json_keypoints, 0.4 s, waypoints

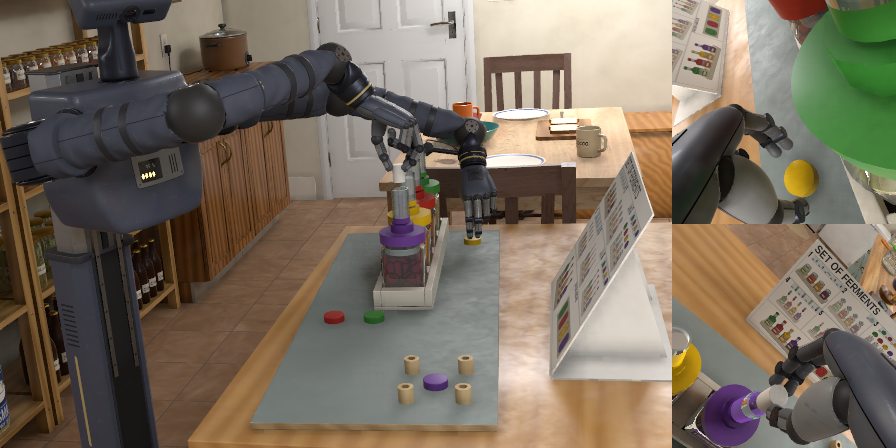R 517 223 280, 0 1 -100, 84 54 0, 14, tips 14 32 124, 25 62 126, 6 60 125, -10 43 56, -22 41 51. L 472 586 47, 0 0 -100, -57 82 0, 50, tips 15 -14 125, 24 -80 126, 7 -79 126, -10 -40 66, -21 -39 60. Base. Camera 1445 -1230 669, -57 77 -28, 81 58 -8
{"right": {"points": [517.2, 221.9, 399.9, 502.7, 213.7, 279.8, 531.5, 232.0, 280.0], "thumb": [14.4, 32.1, 124.3], "index": [24.5, 62.0, 125.7], "middle": [6.5, 60.5, 124.6], "ring": [-10.1, 42.5, 56.2], "little": [-21.6, 41.5, 50.8]}, "left": {"points": [472.0, 585.8, 167.4, 451.7, 614.7, 47.5, 491.5, 557.2, 47.3], "thumb": [14.6, -14.5, 124.6], "index": [23.6, -79.5, 125.9], "middle": [6.6, -79.3, 125.6], "ring": [-10.1, -40.0, 65.9], "little": [-21.2, -38.8, 60.1]}, "base": [0.0, 0.0, 0.000]}

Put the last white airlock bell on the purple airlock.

{"right": {"points": [521.5, 216.5, 390.7, 509.1, 217.2, 270.9, 526.1, 227.8, 270.9], "thumb": [16.3, 44.9, 120.3], "index": [22.4, 54.5, 123.2], "middle": [6.2, 56.6, 123.4], "ring": [-10.5, 42.0, 56.0], "little": [-21.2, 41.5, 50.7]}, "left": {"points": [471.5, 586.2, 167.3, 451.2, 615.1, 47.4, 491.1, 557.6, 47.2], "thumb": [14.7, -13.7, 124.5], "index": [23.6, -79.6, 125.9], "middle": [6.6, -79.3, 125.5], "ring": [-10.1, -40.1, 65.7], "little": [-20.9, -38.7, 60.0]}}
